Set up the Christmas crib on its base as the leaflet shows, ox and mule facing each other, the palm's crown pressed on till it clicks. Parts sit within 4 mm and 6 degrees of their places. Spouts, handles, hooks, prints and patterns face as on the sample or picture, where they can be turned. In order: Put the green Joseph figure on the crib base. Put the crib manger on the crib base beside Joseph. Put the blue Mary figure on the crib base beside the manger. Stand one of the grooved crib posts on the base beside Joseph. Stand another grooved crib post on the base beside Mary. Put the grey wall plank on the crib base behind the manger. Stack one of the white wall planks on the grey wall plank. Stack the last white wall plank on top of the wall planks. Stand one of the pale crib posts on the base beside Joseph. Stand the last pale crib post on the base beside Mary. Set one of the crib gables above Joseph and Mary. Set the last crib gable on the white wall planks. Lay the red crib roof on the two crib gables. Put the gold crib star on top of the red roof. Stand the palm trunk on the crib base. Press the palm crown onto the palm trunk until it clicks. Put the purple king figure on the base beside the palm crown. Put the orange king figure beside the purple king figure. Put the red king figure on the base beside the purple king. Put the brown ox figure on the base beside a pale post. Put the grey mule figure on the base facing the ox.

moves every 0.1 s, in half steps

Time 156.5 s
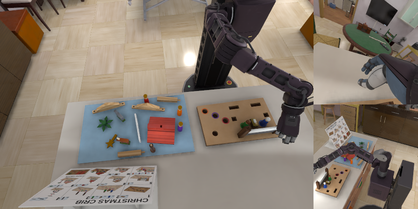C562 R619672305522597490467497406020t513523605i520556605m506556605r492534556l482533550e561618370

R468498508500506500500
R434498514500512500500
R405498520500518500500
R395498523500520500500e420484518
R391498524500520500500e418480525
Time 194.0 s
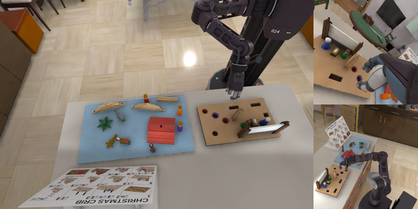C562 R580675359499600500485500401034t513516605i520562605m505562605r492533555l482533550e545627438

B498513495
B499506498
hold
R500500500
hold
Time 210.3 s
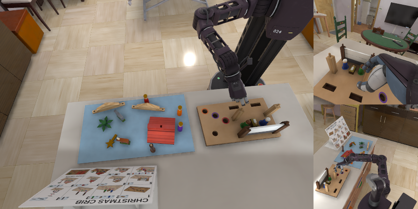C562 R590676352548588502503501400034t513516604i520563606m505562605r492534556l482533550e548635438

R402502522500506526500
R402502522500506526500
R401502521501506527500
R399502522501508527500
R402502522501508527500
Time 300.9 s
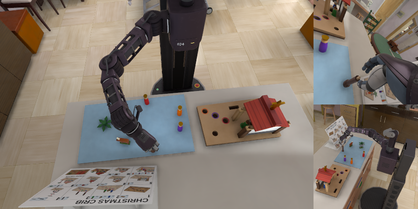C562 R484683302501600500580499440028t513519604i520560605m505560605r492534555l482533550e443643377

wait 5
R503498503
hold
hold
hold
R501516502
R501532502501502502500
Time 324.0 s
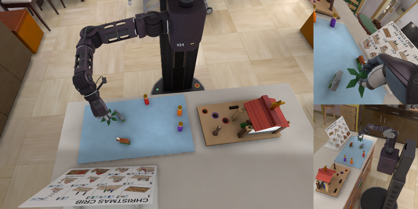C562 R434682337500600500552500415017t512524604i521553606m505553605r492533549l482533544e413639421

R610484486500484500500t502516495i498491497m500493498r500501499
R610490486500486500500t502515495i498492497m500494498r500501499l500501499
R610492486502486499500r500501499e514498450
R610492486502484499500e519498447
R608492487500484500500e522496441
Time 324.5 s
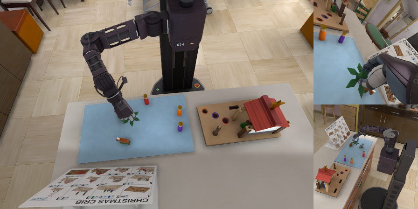C562 R459679334500600500562501422017t513524604i520553605m506554605r492535547l482535543e417639409

R610492486500484500500
R608490487499486498500
R608492487499486498500
R608492487500484500500
R610492486500484500500
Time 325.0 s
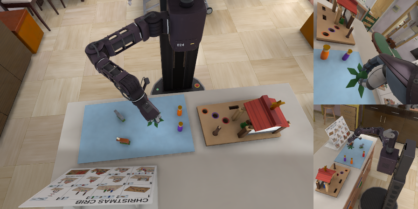C562 R490677330500600500573500432017t513524604i520553605m506554605r492535547l482535543e427639393

R611490488500486500500e556492432
R608490487500486500500e562490437
R608490487499484498500e565494440
R610492486499484498500e570498444
R608492487499486498500e577494446
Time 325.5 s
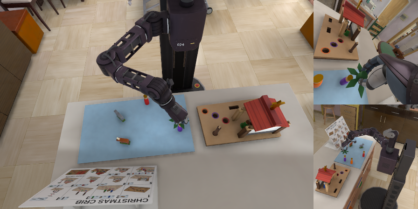C562 R518675327500600500582500443017t513524604i520553605m506554605r492535547l482535543e444638376

R606492489498486501500
R609490489498484501500
R611490488500484500500
R609494489499486498500i498491497m499493497r499501500
R604500488499486498500t502518495i498490497m499492497
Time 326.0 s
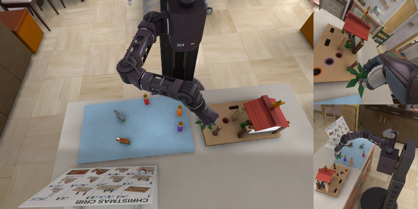C562 R546673324499600501589501454017t513524604i520553605m505554605r492535547l482535543e467637365

R595508490499486498500t502520493i498489496m499491496e587500481
R572520494500490500500t502521493i498488496
R540530496m500491496
R516530500497498500500t502520493
Rt501514496i499491498m501494498
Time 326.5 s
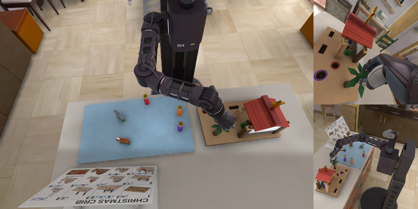C562 R561678322499600501592501461016t512525604i520553605m504553605r491536547l482535543e482639362

hold
R501498502
Ri498491497
R500500500502502499500
R500502497502506496500
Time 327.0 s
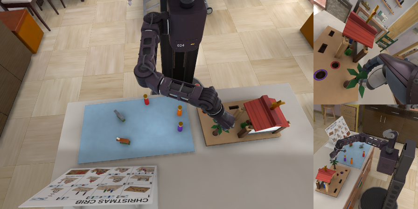C562 R561679322500600500592500461017t512524604i521553606m506553605r491536547l482535543e482640362

R499504496502510496500
R500506497502510496500
R499506498503508497500
R500508500
R501512502500502500500t503515495
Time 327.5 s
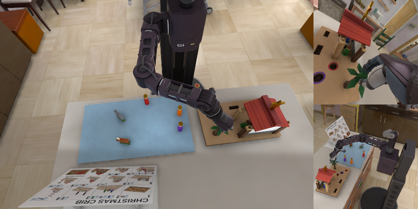C562 R561680321503600502589498455017t512524605i520553606m506553605r491536547l482535543e481641362

R501516502t503516495m499493497
R501498502t503518494i498490496m499492496
Rm499492497
hold
hold
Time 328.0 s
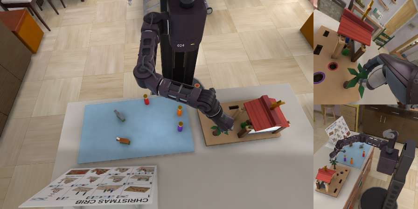C562 R561680321503600502589498454016t512524604i520553605m504553605r491536547l482535543e481641362

hold
hold
R501486502
R500476503
R500480503
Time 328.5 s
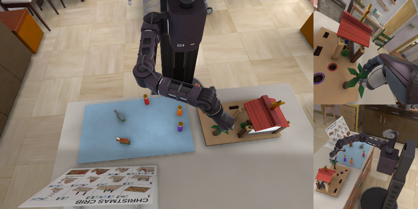C562 R561678321503600502589498454016t512524604i520553605m504553605r491536547l482535543e481640362

R501492502
hold
hold
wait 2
R501500504
hold
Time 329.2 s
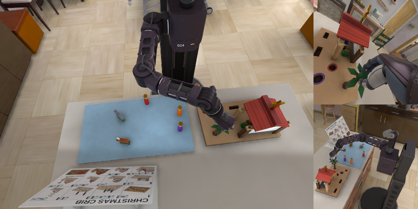C562 R561677321503600502589498454016t512524604i520553605m504553605r491536547l482535543e481639362

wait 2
R501502502
R500504503498498501500
R500508503
R499508506498498501500
R501508504498498501500
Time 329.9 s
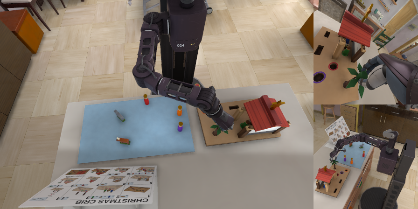C562 R561679321502600501590498455016t512524604i520553605m504553605r491536547l482535543e480640362

R501508504498498501500
R501510504
R500510503
R501510502
R501510502
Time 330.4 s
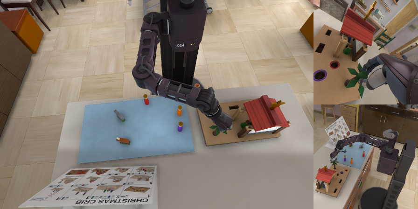C562 R560681322502600501590499456016t512524604i520553605m504553605r491536547l482535543e480642362

R503512503
R501512502
R501508502
hold
hold
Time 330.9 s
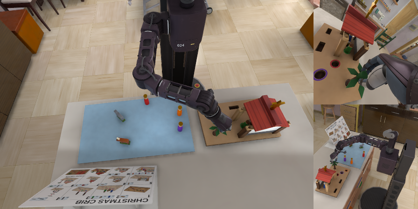C562 R560684322502600501590498456016t512524604i520553605m504553605r491536547l482535543e480643362

Rt501517495m501493497l501499502
hold
Rl501499502
Rl501499501
Rt502518494
Rm499492497l501499501
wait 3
R501504502
R501508502
R501512502
R501516502
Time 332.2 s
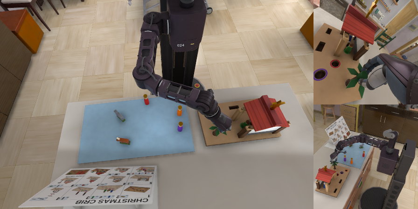C562 R560684322502600500590498456016t512524604i520552605m505553605r491536547l483532545e480643362

R501520502
R501522502
R501524502
R501528502
R500532503l500499501
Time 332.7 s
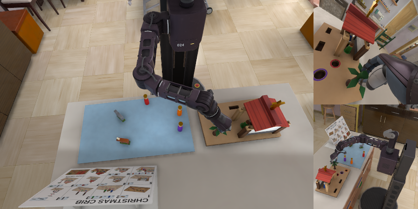C562 R561685322503600500590497456016t512524604i520552605m505553604r491536547l483532545e480644363

R498536501
R500502500
R500502500503500503500
hold
R501502502
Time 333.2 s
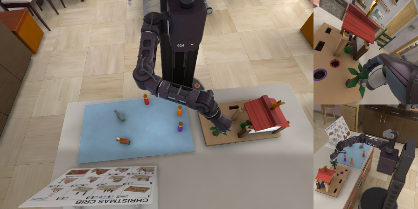C562 R561685321503600500590498456016t512524604i520552605m505553604r491536547l482531546e480644363

hold
hold
R500504503501498502500t501509498i499495499m500496499
Rt500501500i500499500m500499500
Rt500498500i500502500m500502500
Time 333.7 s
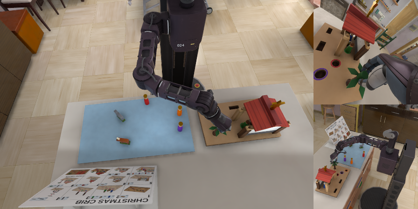C562 R561685322502600501590498457017t512523604i520553605m505553605r491536547l482531546e480644363

Rt500496500i500504500m500504500
Rt500493500i500509500m500509500r500500501l500500501
Ri500510500m501510501r500499504l500501502
Rt500497500i499510500m501509501r500499503l500501502
Ri499505500m501507501r500499505
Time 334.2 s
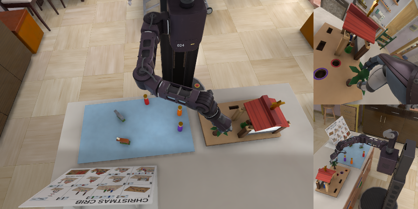C562 R560685322502600501590498457035t512516605i520563605m505563605r491535550l482532548e480644363

R500488503i500500501l501500501
R497464503500502500500r500499504l501500501
R475450507498510501500i500497500m500499500
R437458515500520503500m500496500l500500501
R404476518500528503500
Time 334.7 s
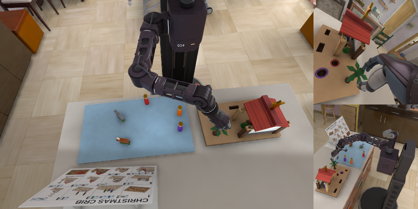C562 R554678323501600500587499451035t512516604i520562605m506565605r491534555l482532549e474640363

R391490521501532502500l500501501e397482532
R391500521501534502500
R392510523501534502500
R401524521501530504500
R417538518501526504500
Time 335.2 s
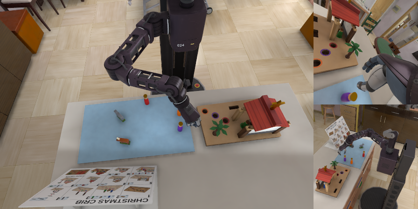C562 R526679327500600500569500428034t512516604i520562605m506563605r491534555l482533550e449639373

R442548514501518502500
R471550508501510502500
R493540503
hold
hold
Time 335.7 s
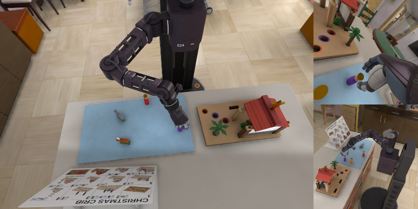C562 R518689329499600501562501422034t512516604i520562605m506563605r491534555l482533550e443644377

hold
R501500502
hold
R501506502
R501522502499500498500
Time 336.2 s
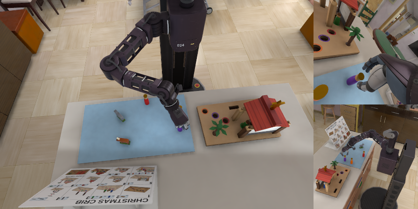C562 R518690329499600501562501422034t512516604i520562605m506563605r491534555l482533550e443644377

R503536500
R503546500e503520500
R503544500e503518500
R501536502e501516502
R501524502e501514502
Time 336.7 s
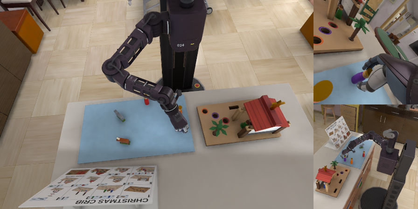C562 R518701329500600501562501422034t512516604i520562605m506563605r491534555l482533550e443649377

R501512502e498504501
hold
hold
hold
Rt501505500i500496500m500495500
hold
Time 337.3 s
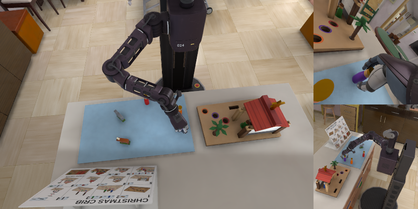C562 R518701329500600500562500422032t512517605i520561605m506562605r491534555l482533550e443649377

Ri500495500m500495500
Rt500504500i500495500m500495500
Rt500504500i500496500m500495500
Rt500504500i500495500m500495500
Rt500499500i500495500m500495500
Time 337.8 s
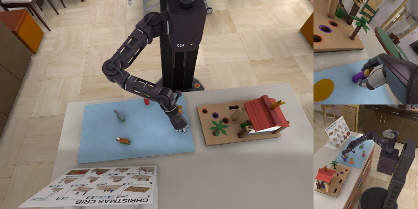C562 R518701329500600500562500422020t513522605i520555605m506554606r491534555l482533550e443649377

Rt500506499i500498500m500497499
Rt501514496i499495498m499495497r500500498l500500498
Rt502523492i499493497m499493496l501500498
R501490502i499491496m499492496r500500497
R501466502t502521493i498489497m500490496l501501498
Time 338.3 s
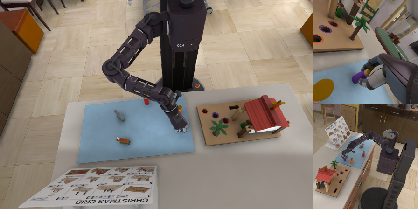C562 R518701329500600500562500422017t513525604i520554605m505553605r491534553l482533548e443649377

R512442506t502519494m500489496r500500498l501500498
R534426514499502498500r500500498l500500498
R560428524i498488496r500500498l500500498
R583450530
R599470533500502500500t502520493r500501498l500500498
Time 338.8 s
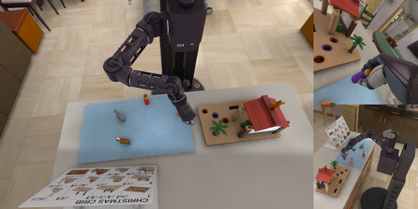C562 R529685333501600500562499421016t513525604i520554605m505553605r491534550l482533545e450643372

R604488537e578490460
R605496538498502501500e588492463
R607504540r500501498l500501499e595480465
R603514538500502500500e594482473
R589526531e586496479
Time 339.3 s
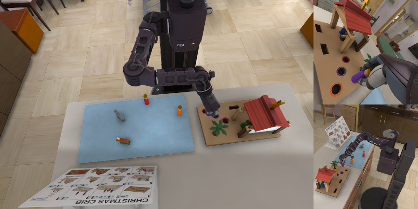C562 R555685342500600500560500420016t512525604i520554605m505553605r492535548l482534543e473639364

R571536525e572504488
R541544516e542504492
R516538507
R503522503
hold
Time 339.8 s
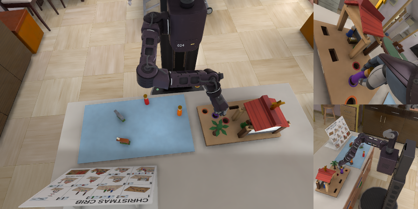C562 R565694346500600500560500420016t512525604i520554605m505553605r492535547l482534543e483641362

hold
hold
R500500500498502501500
R500504500496502501500
R500506503494500502500
R500508503493500503500
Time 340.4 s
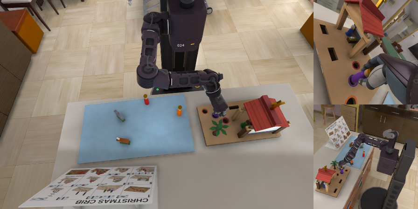C562 R565695346500600497559498420016t512525604i520554605m505553605r492535547l482534543e483641362

R498508501493500503500
R498510501
R501510502
R501512502
R501512502
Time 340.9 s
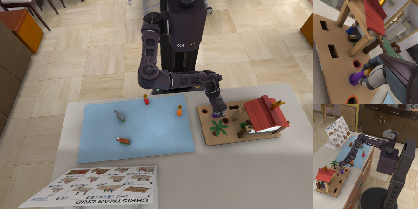C562 R564698346498600494560496420016t512525604i520554605m505553605r492535547l482534543e484643362

R501510502
R501508502
R501508502
R501508502
R501508502
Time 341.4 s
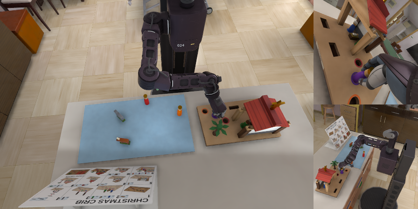C562 R564700346498600494559496420016t512525604i520554605m505552605r492535547l482534543e484645362

R501506502
R501504502
hold
hold
R501500502
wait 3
Rt501514496i499492497m500493497l500501500
Rt500504499i500498499m500498499l500501500
Rt500499500i500501500m500501500l500499500
Rt500497500i500503500m500504500l500499500
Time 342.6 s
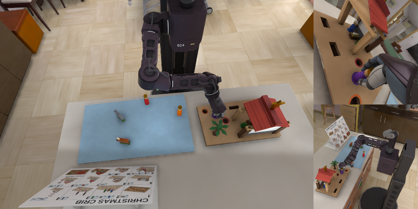C562 R564701346498600494559496420018t512523604i520555605m505553605r492535547l481535543e484645362

Rt500495500i499505500m500506500
Rt500491500i499509500m500510500r500498502l500500501
Rt500494500i500506500m500507500r500499505l501499504
Rr500499504
Rr500500503
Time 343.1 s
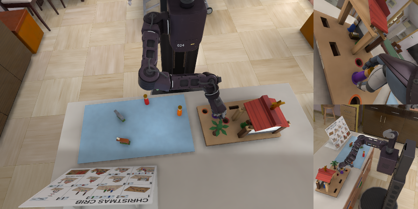C562 R564701346498600494559496420035t512516604i520563605m505563605r492534551l482533546e484645362

Rr500500502
R501494502t500501500l500500501
R501472502r500500502l500500501
R498448501l500500501
R490424503500496500500r500500502l500500501
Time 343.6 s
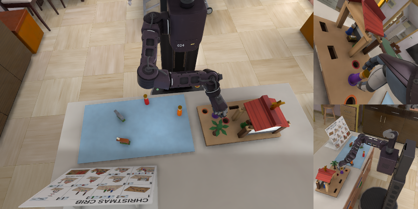C562 R564696346498600494559496420034t512516604i520563605m505563605r492534554l482533548e483642362

R474414506501490502500l501500501
R441428509503478500500l501500501e422450514
R410456513504468499500r500500501l500500501e393466527
R393478514504464499500l500500501
R392492515504462499500
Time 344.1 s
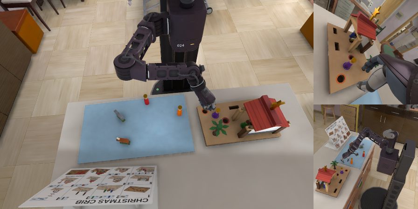C562 R547681347499600496574498433034t512516604i520563605m505563605r492534555l482533549e462632367

R392500515506460501500
R394506516506462501500
R403516514504466502500
R419526511504472502500
R449536507503482500500e462516533
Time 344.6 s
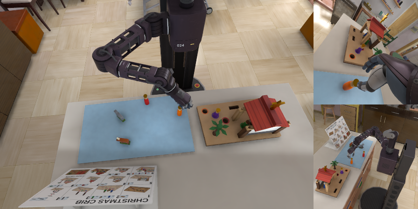C562 R520685351500600500592500461034t512516604i520563605m505563605r492534556l482533550e437636381

R480540503501492502500
R497526503
R501510502
hold
hold
R503516500
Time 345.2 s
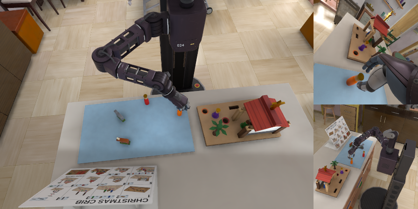C562 R518689351499600500593501463034t512516604i520563605m505563605r492534556l482533550e435638383

R503534500
R503546500
R501546502
R501538502
R501528502
